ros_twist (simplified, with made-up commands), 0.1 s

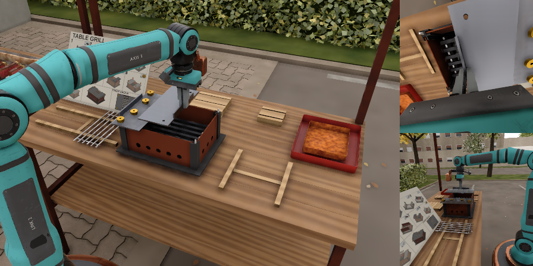R 628 -34 196, 0 0 -100, -27 96 0, 5. Base. Camera -106 -711 796, 62 52 -59, 64 -77 0

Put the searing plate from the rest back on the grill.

twist: {linear: {x: 0.063, y: -0.219, z: -0.009}, angular: {x: 0.00, y: 0.00, z: 0.00}}
gripper: {position: 0.000}
cmd_vel: {linear: {x: 0.000, y: 0.000}, angular: {z: 0.00}}
